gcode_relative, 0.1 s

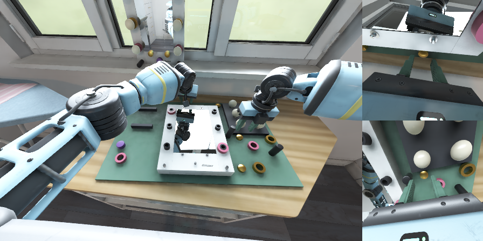R 545 -232 76, 3 5 -100, 4 -100 -5, 42. L 745 12 50, 43 -6 -90, 14 99 0, 43. Base. Camera 216 6 460, 68 5 -74, 7 -100 0

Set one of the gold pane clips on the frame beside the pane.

T1 G91 G1 X3.2 Y-0.1 Z15.2 A1.4 B-0.6 C0.1 S42.9
T2 G91 G1 X-0.2 Y0.5 Z1.1
